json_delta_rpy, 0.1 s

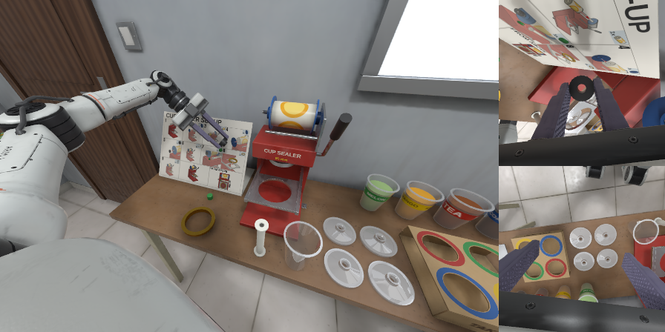R 405 -175 436, 0 0 -100, 0 100 0, 128. L 538 446 222, 32 -61 -73, 85 -16 51, 36. Base. Head 34 37. Camera 142 49 521, 66 45 -60, 56 -83 0

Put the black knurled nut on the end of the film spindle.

{"left": {"position": {"x": 10.5, "y": -10.2, "z": 13.2}, "rotation": {"roll": -3.8, "pitch": -0.5, "yaw": 0.4}, "grip": 0.22}}
